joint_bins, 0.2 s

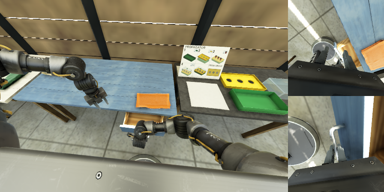R joints 44 -7 -106 79 -69 -64 86, 339 41 707, 36 -2 -93, 93 -2 36, 12. L joints 103 47 -123 119 -61 -1 23, 445 307 972, 0 -9 -100, 70 -71 6, 46. Torso joints 822. Base. Head 5 52. Camera 127 7 1511, 61 5 -79, 9 -100 0

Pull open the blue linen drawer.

127 128 129 129 125 128 130 0 128 128 128 128 128 128 128 107 128 128 128 128 128 128
